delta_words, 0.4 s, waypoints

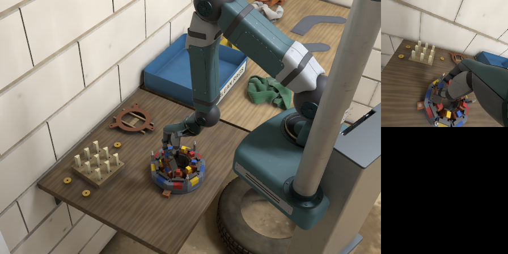R -23 1047 986, -19 95 -26, -56 11 82, 4, tips 14 33 125, 16 59 126, 6 45 63. Base. Camera 1214, 3 68 73, 100 -5 0

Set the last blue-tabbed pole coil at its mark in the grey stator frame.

R right 4 away 121 tipaway 4 ccw 7 tipright 14 close 4t503514495i502486495m500500500 B500500500
